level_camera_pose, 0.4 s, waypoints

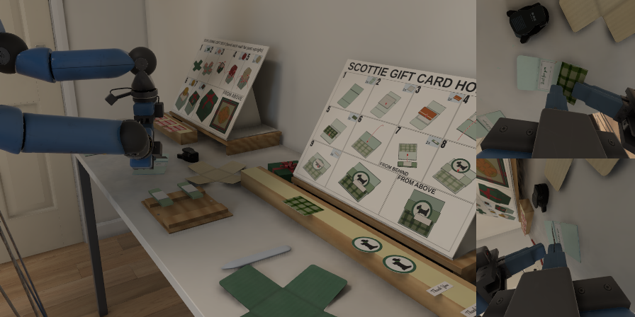R -236 399 1095, -1 50 87, 1 87 -50, 0. L -247 382 1141, 0 100 0, 4 0 -100, 0. Base. Camera 452, 0 35 94, 100 1 0
R441600524499550587501587450000 L438595535500600500504500400000 B500500500

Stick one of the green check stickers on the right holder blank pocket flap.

R439603526498550587501587450000
